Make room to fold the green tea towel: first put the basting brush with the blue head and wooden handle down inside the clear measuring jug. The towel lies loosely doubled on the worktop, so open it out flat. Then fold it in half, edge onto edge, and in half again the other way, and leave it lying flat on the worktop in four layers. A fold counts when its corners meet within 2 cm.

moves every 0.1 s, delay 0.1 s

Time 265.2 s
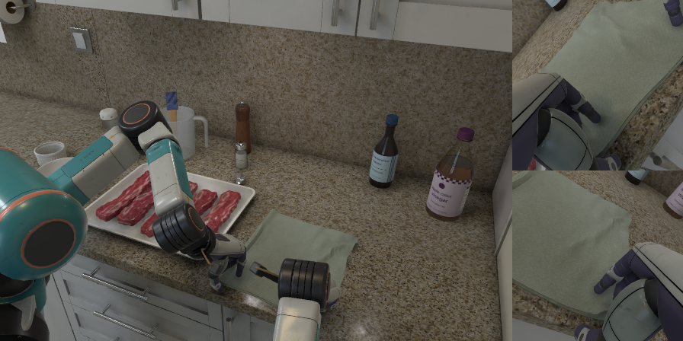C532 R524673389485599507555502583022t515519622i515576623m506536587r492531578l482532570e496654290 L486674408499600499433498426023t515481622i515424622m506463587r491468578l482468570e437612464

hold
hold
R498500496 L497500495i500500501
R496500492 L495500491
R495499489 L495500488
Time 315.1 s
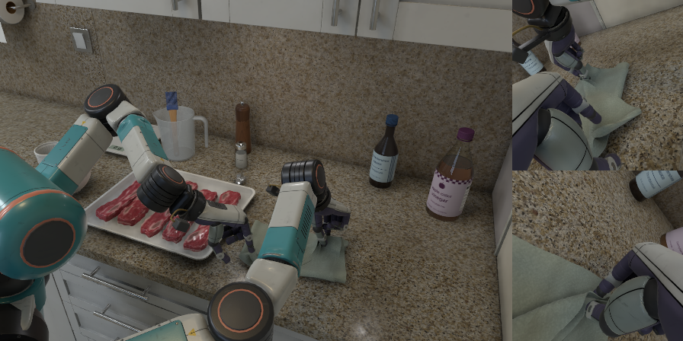C532 R541669434508597476560514578000t517547621i517561622m507534572r492528564l483531556e496637351 L491659414523596487409517462022t515481622i515424623m506463587r491468578l482468570e413608480

hold
hold
hold
hold
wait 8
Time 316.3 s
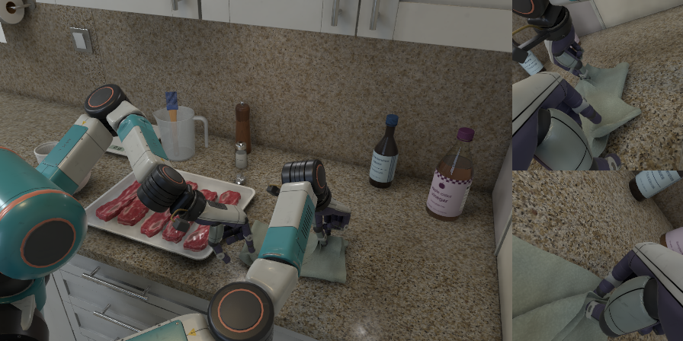C532 R541669434508597476561514578000t517547621i517561622m507534572r492528564l483531556e496637351 L492659414523596487409517462022t515481622i515424623m506463587r491468578l482468570e413608480

hold
R498499500 L498499500
hold
hold
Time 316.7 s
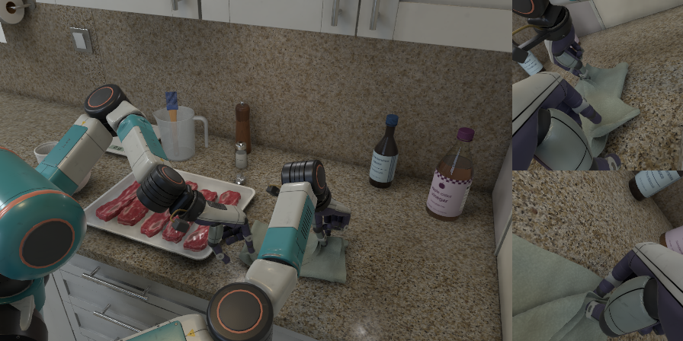C532 R541669434508597476561514578000t517547621i517561622m507534572r492528564l483531556e496637350 L491659413523596487409517462022t515481622i515424623m506463587r491468578l482468570e413608480

hold
hold
hold
hold
